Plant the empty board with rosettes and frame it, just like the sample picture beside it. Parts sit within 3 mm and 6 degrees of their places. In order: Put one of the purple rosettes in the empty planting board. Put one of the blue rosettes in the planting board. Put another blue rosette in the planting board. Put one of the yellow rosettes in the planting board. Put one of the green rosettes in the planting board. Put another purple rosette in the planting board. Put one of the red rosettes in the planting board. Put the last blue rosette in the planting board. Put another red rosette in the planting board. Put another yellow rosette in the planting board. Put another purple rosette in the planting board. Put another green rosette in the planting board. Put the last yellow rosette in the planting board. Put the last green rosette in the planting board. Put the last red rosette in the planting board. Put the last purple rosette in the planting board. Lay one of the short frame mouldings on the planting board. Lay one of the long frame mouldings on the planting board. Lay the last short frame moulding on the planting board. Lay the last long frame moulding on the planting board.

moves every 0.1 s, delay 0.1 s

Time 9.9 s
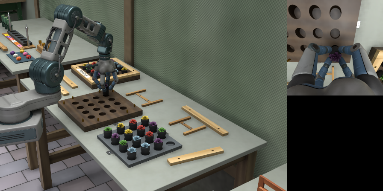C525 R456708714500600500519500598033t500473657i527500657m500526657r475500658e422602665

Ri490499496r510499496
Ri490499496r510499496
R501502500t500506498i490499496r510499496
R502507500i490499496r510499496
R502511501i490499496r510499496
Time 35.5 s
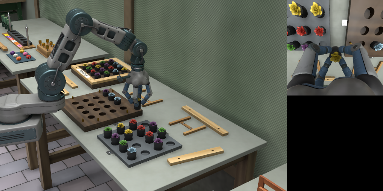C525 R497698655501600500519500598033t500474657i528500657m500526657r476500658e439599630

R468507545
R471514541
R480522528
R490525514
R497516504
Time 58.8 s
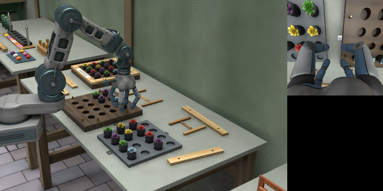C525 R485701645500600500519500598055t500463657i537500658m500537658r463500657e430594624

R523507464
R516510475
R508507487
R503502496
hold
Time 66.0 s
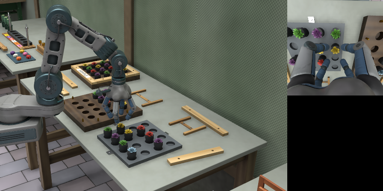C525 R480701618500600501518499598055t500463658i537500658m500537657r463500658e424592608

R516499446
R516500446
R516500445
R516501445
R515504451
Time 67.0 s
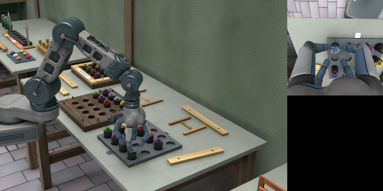C525 R494705572500600501519500598055t500463658i537500658m500537657r463500658e437598586

hold
hold
R500514501t500505500i494500500m500495500r505500500
R500528500
R500530500t500505500r505500500
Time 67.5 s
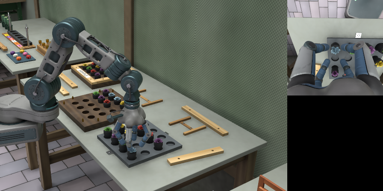C525 R494707572500600500519500598054t500463658i536500658m500536657r463500658e438598586

R500521500t500505500i494500500m500495500r505500500
R500510500t500505500i494500500m500495500r505500500
Rt500505500i494500500m500495500r505500500
R500500500t500505500i494500500m500495500r505500500
Rt500505500i494500500m500495500r505500500
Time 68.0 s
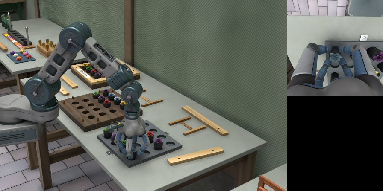C525 R494716572500600500519500598038t500472658i527500658m500529657r471500658e443602584

Rt500501500i499500500m500498500r501500500
Rt500503498i494500497m500495498r506500497
R500499500t500506497i489500495m500491496r511500495
R500495500t500507497
R500482501r510500496
R499470503
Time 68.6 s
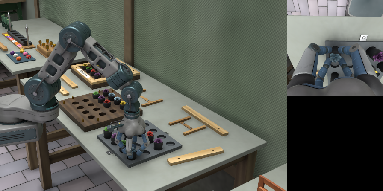C525 R494715572500600500519500598033t500474657i525500658m500526657r473500657e442601584

R496463515
R493464528
R490474541
R488487549
R488496553
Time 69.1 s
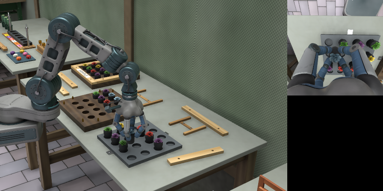C525 R491699582501600500519500598033t500474657i525500658m500526657r473500657e431594592

R487499553
R487500553
R487500553
R487500553
R487500553
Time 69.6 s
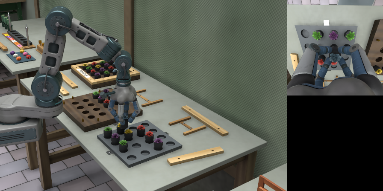C525 R485698607500600500519500598033t500474657i525500658m500526657r473500657e425592605

R487500553
R487500553
R487500553
R487500553
R487500553
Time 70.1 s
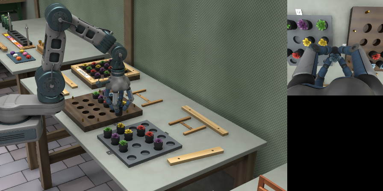C525 R477698638500600500519500598033t500474657i525500658m500526657r473500657e422591617

R487502552
R488508550
R489516545
R493522530
R497523515
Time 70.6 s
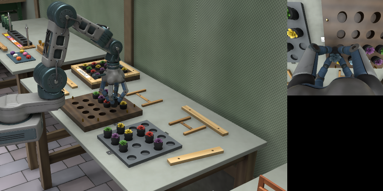C525 R470702665500600500519500598033t500474657i525500658m500526657r473500657e423593632

R499515504
hold
hold
hold
hold
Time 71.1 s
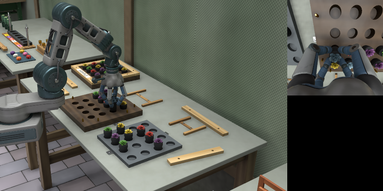C525 R469708669500600500519500598033t500474657i525500658m500526657r473500657e426594637

hold
R500508499
R499517499
R499519500
R500515500
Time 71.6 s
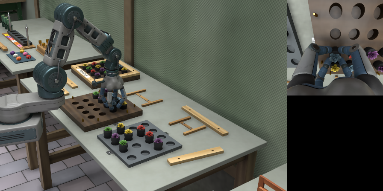C525 R469711669500600500519500598033t500474657i525500658m500526657r473500657e428595638

R500508500
R500503500
hold
hold
R500500500
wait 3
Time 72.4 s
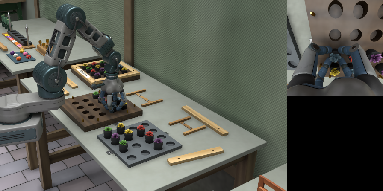C525 R468715669500600500519500598034t500473657i526500658m500527657r472500657e430596639

R500500500
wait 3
Rt500504499i493500497m500494498r506500498
R500501500t500501499i498500499m500498499r502500499
R501501500t500499500i501500500m500501500r499500500
Rt500497500i503500500m500504500r497500500
Rt500495500i506500500m500506500r495500500
Rt500489500i512500499m500511500r489500500
Rt500492500m500508500r492500500
Ri506500500m500505500r495500500
Rm500501500
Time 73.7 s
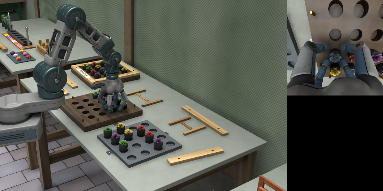C525 R469715669500600500519500598054t500463657i537500657m500537657r463500658e430597640

hold
R500496500
R500481499
R503467495
R512467482
R521476468
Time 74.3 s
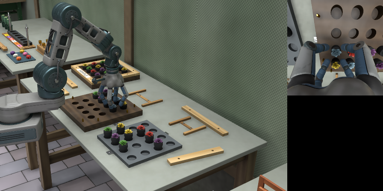C525 R470706667501600500519500598055t500463657i537500658m500537657r463500658e426594636

R528487458
R529495455
R530499455
R530501454
R530500454
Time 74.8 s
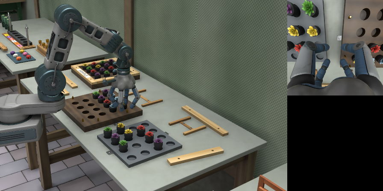C525 R485701645500600500519500598055t500463657i537500658m500537657r463500658e430594624

R530500454
R530501455
R528503457
R523507465
R516510476
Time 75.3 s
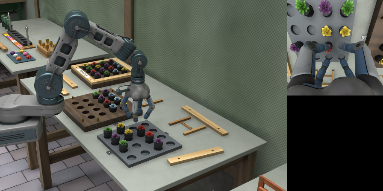C525 R499702624500600500519500598055t500463657i537500658m500537657r463500658e440597613

R508507489
R502502497
hold
hold
R500503500t500501500i498500500m500499500r501500500
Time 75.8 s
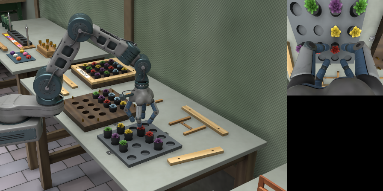C525 R503705618500600500519500598055t500463657i537500658m500537657r463500658e444600610

R500515500t500505500i494500500m500495500r505500500
R500527500
R500528500t500505500i494500500m500495500r505500500
R500520500t500505500i494500500m500495500r505500500
R500510500t500505500i494500500m500495500r505500500
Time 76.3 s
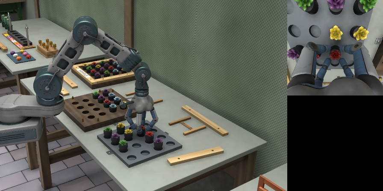C525 R503714618500600500519500598045t500468657i531500658m500532657r468500658e448603611

Rt500505500i494500500m500495500r505500500
Rt500505500i494500500m500495500r505500500
Rt500505500i497500500m500495500r505500500
Rt500502499i496500498m500497499r504500499
Rt500504498i491500496m500493497r508500497
R500499500t500506497i489500495m500490495r510500495
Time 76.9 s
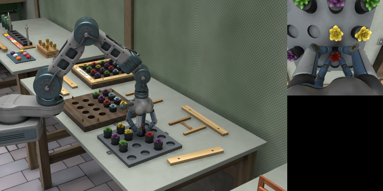C525 R504716618500600500519500598035t500474658i526500659m500527658r472500658e449604611

R500495500
R500483500
R498471502m500492497
R491464510
R482464521
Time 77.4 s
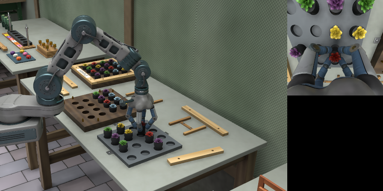C525 R503709618500600500519500598033t500474657i525500658m500526657r473500657e446601611

R474474531
R468486537
R466495539
R465498540
R465500540
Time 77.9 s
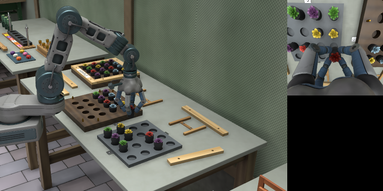C525 R489698633501600500519500598033t500474657i525500658m500527657r473500657e431594617

R465500540
R466500540
R466500540
R465500540
R465500540
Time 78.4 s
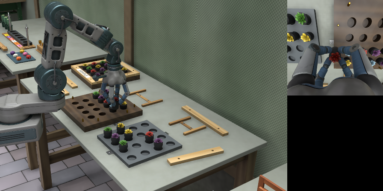C525 R471698654501600500519500598033t500474657i525500658m500527657r473500657e419591625

R465500540
R466500540
R465500540
R465500540
R465500540
